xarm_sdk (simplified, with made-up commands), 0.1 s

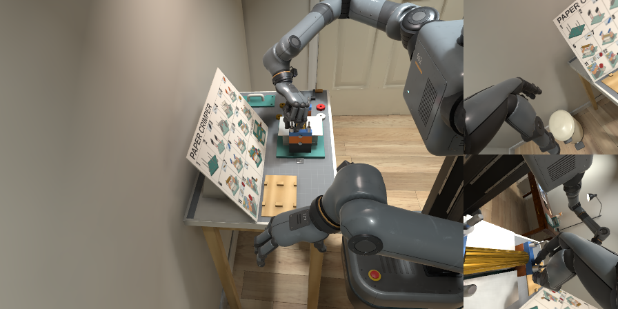R 465 -44 920, 21 41 -89, -69 71 17, 7, tips 16 30 123, 25 61 125, 6 45 66, -13 42 59. L 479 427 998, 0 0 -100, -100 -1 0, 96, tips 17 13 122, 29 -106 123, 6 -107 125, -18 -107 121. Base. Camera 481 778 1609, 17 -70 -69, -99 -10 -14
right.set_servo_cartesian([464.9, -43.8, 919.9, 169.3, 25.4, -140.4])
right.set_gripper_position(62)
right.move_thumb(15.7, 29.6, 123.2)
right.move_index(24.8, 61.3, 124.7)
right.move_middle(5.6, 44.7, 65.6)
right.move_ring(-13.4, 42.0, 58.6)
left.set_servo_cartesian([478.6, 426.5, 997.8, 179.9, -0.2, -89.3])
left.set_gripper_position(850)
left.move_thumb(16.9, 12.7, 122.0)
left.move_index(29.1, -106.0, 123.5)
left.move_middle(5.6, -106.9, 124.6)
left.move_ring(-18.0, -107.0, 121.0)
base.move(0.0, 0.0, 0.0)

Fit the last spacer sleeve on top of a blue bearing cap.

right.set_servo_cartesian([464.9, -43.6, 919.8, 169.3, 25.4, -140.4])
right.set_gripper_position(137)
right.move_thumb(16.7, 24.9, 123.1)
right.move_index(25.7, 68.9, 124.7)
right.move_middle(5.6, 44.1, 71.8)
right.move_ring(-13.4, 40.9, 64.3)
left.set_servo_cartesian([478.8, 426.6, 997.7, 179.9, -0.3, -89.3])
base.move(-0.2, 0.0, 0.0)
